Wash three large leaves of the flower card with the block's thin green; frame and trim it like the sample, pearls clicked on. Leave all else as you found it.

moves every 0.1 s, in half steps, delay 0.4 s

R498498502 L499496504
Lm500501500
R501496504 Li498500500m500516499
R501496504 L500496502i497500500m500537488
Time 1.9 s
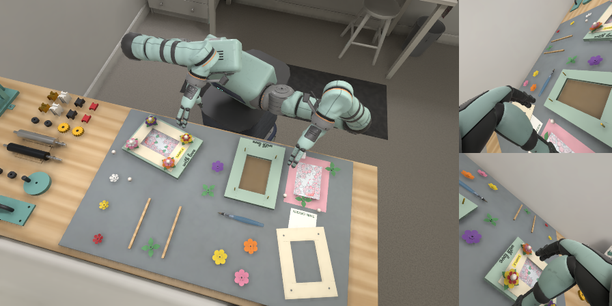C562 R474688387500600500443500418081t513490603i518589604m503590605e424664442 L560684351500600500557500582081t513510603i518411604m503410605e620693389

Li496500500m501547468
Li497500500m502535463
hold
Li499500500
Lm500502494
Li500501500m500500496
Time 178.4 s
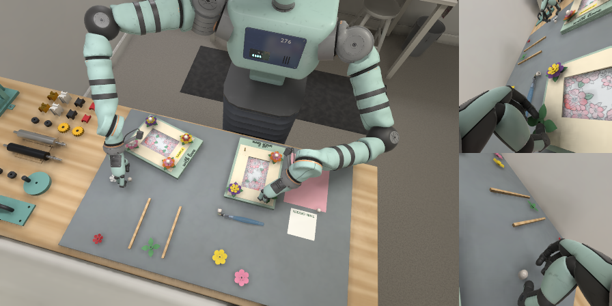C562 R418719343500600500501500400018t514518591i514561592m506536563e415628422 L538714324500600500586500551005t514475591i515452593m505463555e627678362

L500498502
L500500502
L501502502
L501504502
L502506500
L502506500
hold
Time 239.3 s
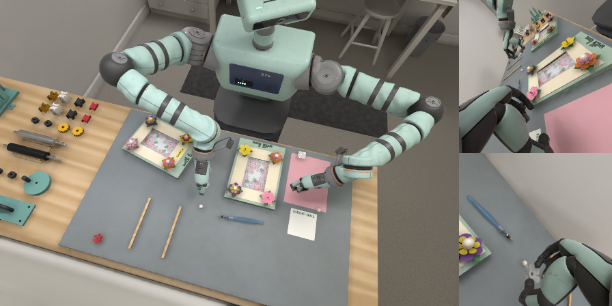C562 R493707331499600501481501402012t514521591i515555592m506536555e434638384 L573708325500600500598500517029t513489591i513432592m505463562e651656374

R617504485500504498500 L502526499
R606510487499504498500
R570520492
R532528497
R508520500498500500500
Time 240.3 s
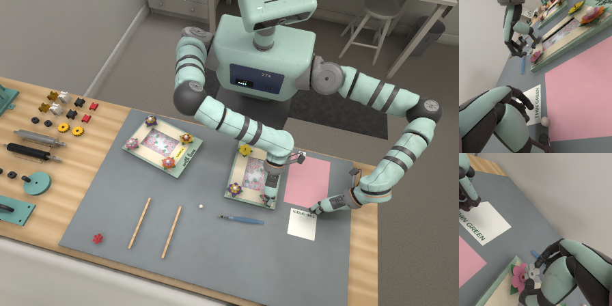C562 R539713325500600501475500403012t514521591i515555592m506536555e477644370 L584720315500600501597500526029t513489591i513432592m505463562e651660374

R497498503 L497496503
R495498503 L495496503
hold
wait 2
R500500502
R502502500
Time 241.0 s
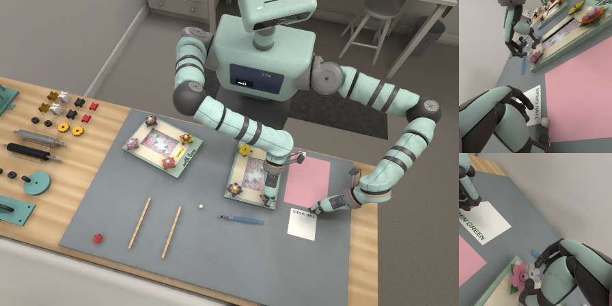C562 R538713325500600500475500403012t514521591i515555592m506536555e477644370 L583720315500600501597500526029t513489591i513432592m505463562e651660374

R501502502
hold
R500502502
R500504502
R499504504
R497504503
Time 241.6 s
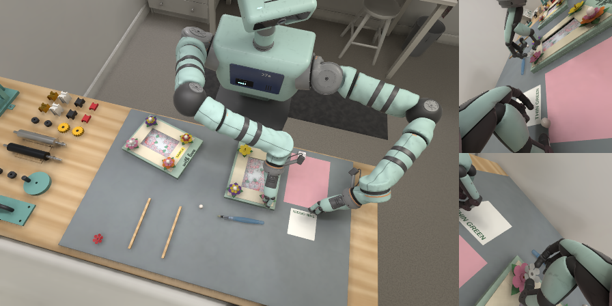C562 R539714324500600500475500403012t514521591i515555592m506536555e477645370 L583720315500600501597500526029t513489591i513432592m505463562e651660374

hold
hold
hold
L497510505498500500500t501494500i500505500
L494522507
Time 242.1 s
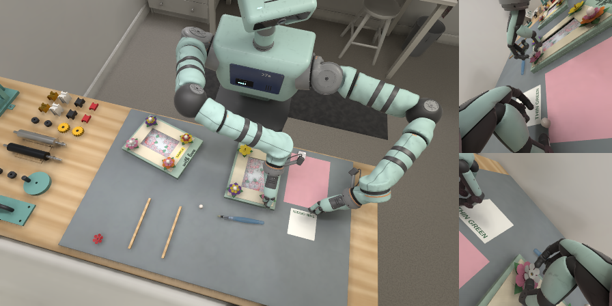C562 R539716324500600500475500403012t514521591i515555592m506536555e477646369 L583720315500600501597500526029t513489591i513432592m505463562e651660374

L497518505i500505500
L499510504i500505500
L498504501i501505500
L498500501i501506500
Lt500498500i501505500
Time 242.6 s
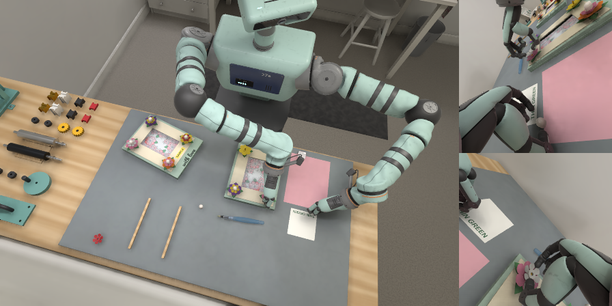C562 R539716324500600500475500403012t514521591i515555592m506536555e477646369 L583724316500600500597500526021t514484591i513437592m505463562e651661374

Lt500496500i500505500
Lt500496500i500505500
Lt501496500i501505500
Lt501496500i501506500
Lt501496500i501506500
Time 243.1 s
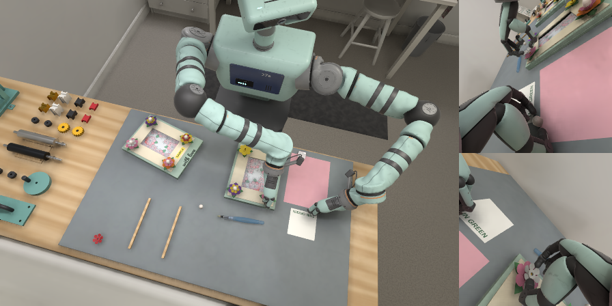C562 R539716324500600500475500403012t514521591i515555592m506536555e477646369 L583725316500600500597500526015t514481591i515444592m505463562e651662374

Lt500496500i500506500
Lt500496499i500506499
Lt500498499i500501499
Lt500498498i501503497
Lt501494497i502507496m500500498
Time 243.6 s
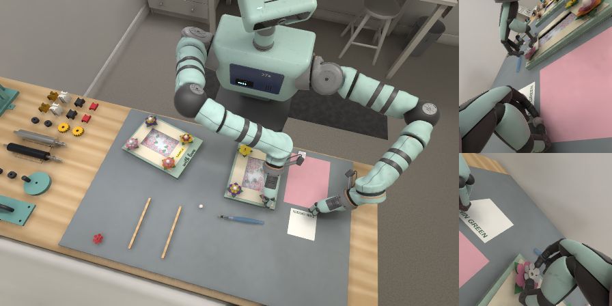C562 R539716324500600500475500403012t514521591i515555592m506536555e477646369 L583725316500600500597500526005t515476591i515453592m505463562e651662374

Lt501491495i502510494m500500497
Lt501491496
Lt500493497i500508496m500500497
Lt500495498i500507497
Lm500500497
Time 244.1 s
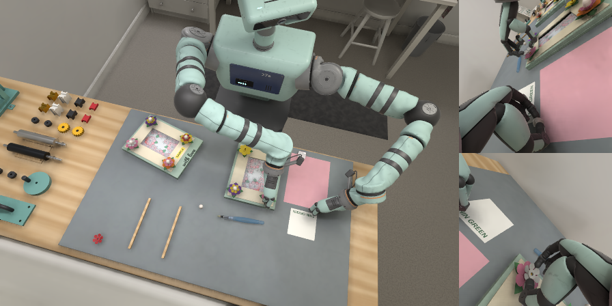C562 R539716324500600500475500403012t514521591i515555592m506536555e477646369 L583725316500600500597500526003t515474591i517454592m505463560e651662374

R500498502t499502498i501496499m500501500
R500502502t499501500i500499500m500501500 Lt501494497m500500497
R498504501t500499500i500501500m500499500 Li502508496
Rt500498500m500499500 Lm500500498
R499498504t500497500i500502500 L499496504
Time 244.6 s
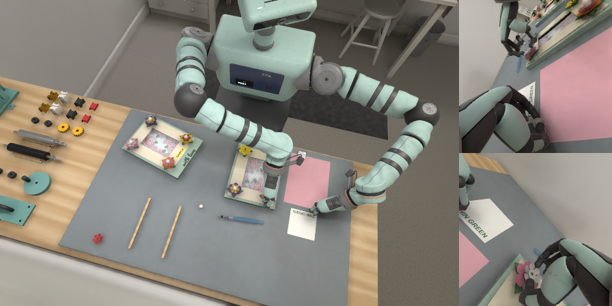C562 R539716324500600500475500403013t514521591i515555592m506537555e478646369 L583725316500600500597500526003t515475591i515454593m505463556e651662374

Rt500496500i499505500m500500501 L499484504t500493496i500508495m500499499
R498492501t499491500i498510499m500500504 L497468503t500493497i499507496m500499499
R492470500t498492500i498510499m500500505 L485444504
R480450499500502500500t499495500m500500505 L465428508
R443452490500506500500 L428434515500498500500
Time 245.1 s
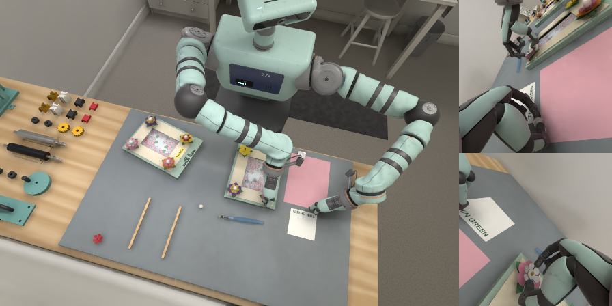C562 R539717324500600500475500403017t514518591i515558592m506536556e478646369 L583723316500600500597500526003t515475591i517454593m505463554e651661374

R404464479500510498500 L396452522e467506451
R383480474500510498500 L379470522i502508495
R373492471500512500500 L377486524
R375496474500512502500m500501501 L383500525
R377496474500512502500e421512522 L397510524t501491496i501509494
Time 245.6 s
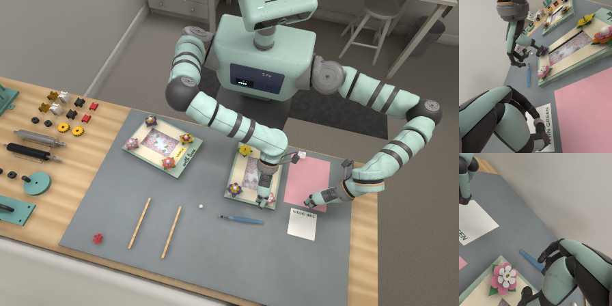C562 R527708322501600500471500404029t513511591i513568591m506536562e467640371 L568709319500600500596500527004t515475591i515454593m505462553e647659369

R377496474500512502500 L432520516t501490495i501510493
R375498474500512500500 L465528508t501489494i501512492
R375498472500512500500 L488520505t501490495i501511493
R375496472500512502500 L497504503t501494497i502508495
R375496474500510502500
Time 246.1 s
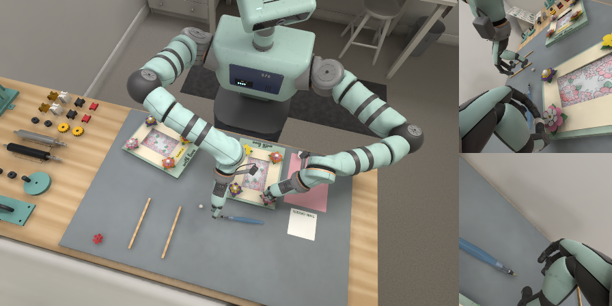C562 R492707313500600500460500408029t513511591i513568591m506537563e443640378 L540710324501600500596499527004t515475591i516454593m505462553e632665353

R377496474500510500500
R377498474498512500500
R375498472498512501500
R377498472500512502500
R377498472500512502500
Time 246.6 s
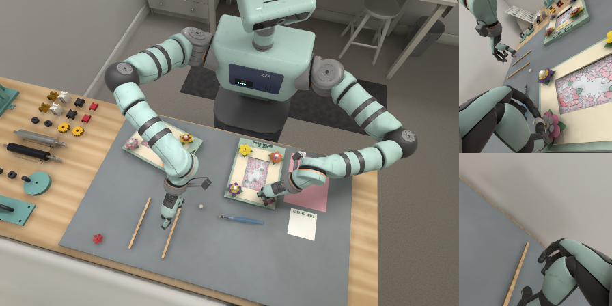C562 R457707305501600501451501413029t513511591i513568591m506537563e428643386 L538713324500600500596500527004t515475591i517454593m505462553e631667352

R377500472498512501500
R379506473498512500500
R391524475498510500500
R411544478500508502500
R445550489499506504500 L501498502
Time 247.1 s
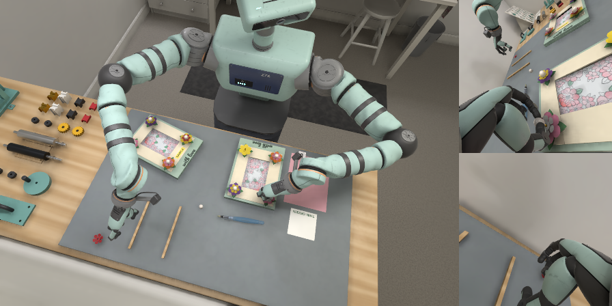C562 R422707296501600500441501419029t513511591i513568591m506537563e423649389 L538713324500600500596500527004t515475591i517454593m505462553e631667352

R482544498
R500524502
hold
hold
hold
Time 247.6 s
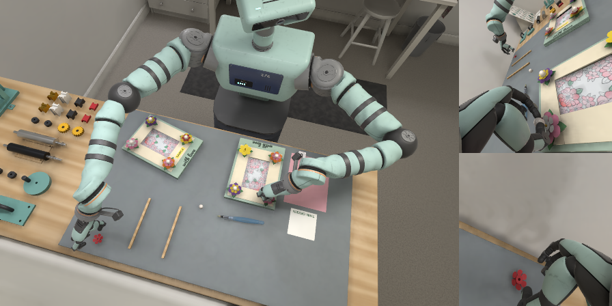C562 R402718291500600500436501423029t513511591i513568591m506537563e427662383 L538713324500600500596500527004t515475591i517454593m505462553e631667352

hold
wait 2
R505496505 L501498502
hold
hold
L500498502
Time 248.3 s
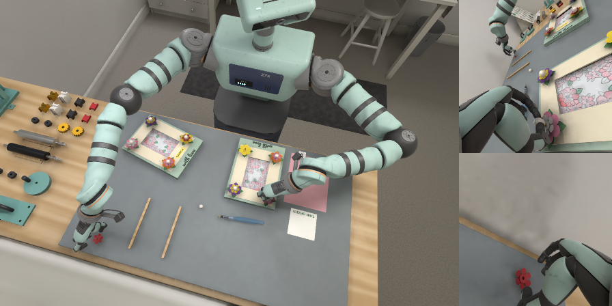C562 R402720291500600500436500423029t513511591i513568591m506537563e427663383 L538713324500600500596500527004t515475591i517454593m505462553e631667352

L500502502t502494497
L500504502
L501506502
L501504502
L500502502
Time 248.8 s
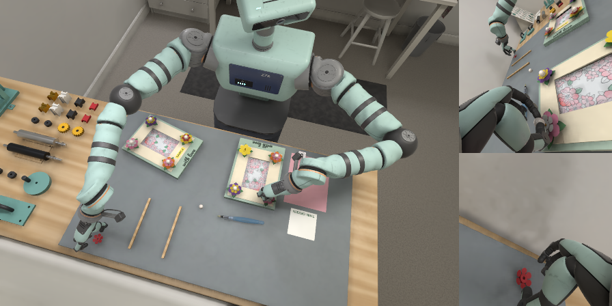C562 R402720291500600500436500423029t513511591i513568591m506537563e427662383 L538714324500600500596500527004t515475591i517454593m505462553e631668352

L500500502
hold
hold
L501498502t500497499i499504498
L501500502t500499500i500501500
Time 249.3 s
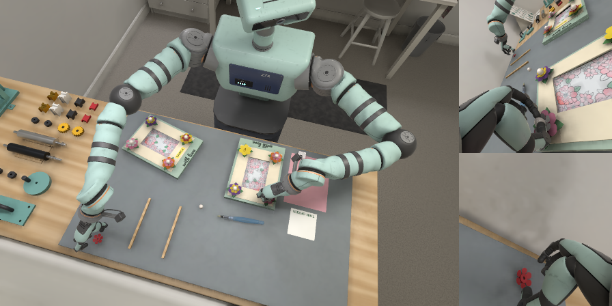C562 R402720291500600500436500423029t513511591i513568591m506537563e427662383 L538715324500600500596500527004t516475591i517455592m505462553e631668352

Lt500501500i500499500
L500498502t500502500i500498500
L500494502t500503500i501497500
L501488502t500504500i501496500
L501484502t499503500i499492500m500501503
L500484502t499500499m500501506
